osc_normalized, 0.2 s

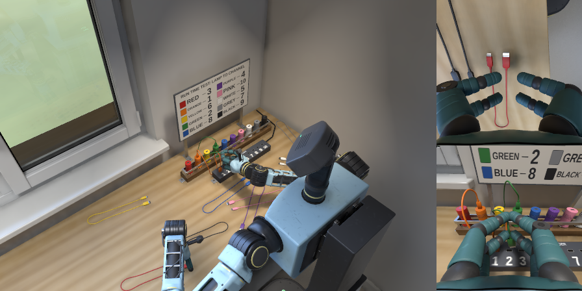R 574 -100 119, 97 0 -24, 0 -100 3, 0, tips 18 -5 131, 19 6 132, -19 9 131, -19 -7 131. L 312 332 49, -1 0 -100, -96 29 1, 20, tips 19 18 109, 19 -18 109, -19 -18 109, -19 18 109. Base. Camera -286 624 1294, 56 -44 -70, -64 -77 -2

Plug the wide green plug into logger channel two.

[0.000, 0.000, 0.000, 0.000, 0.000, 0.000, 0.99, 0.000, 0.000, 0.000, 0.000, 0.000, 0.000, 0.000, 0.000, 0.000, 0.000, 0.000, 0.000, -0.005, -0.003, -0.007, 0.000, 0.000, 0.000, 0.65, 0.000, 0.000, 0.000, 0.000, 0.000, 0.000, 0.000, 0.000, 0.000, 0.000, 0.000, 0.000, 0.000, 0.000, 0.000]
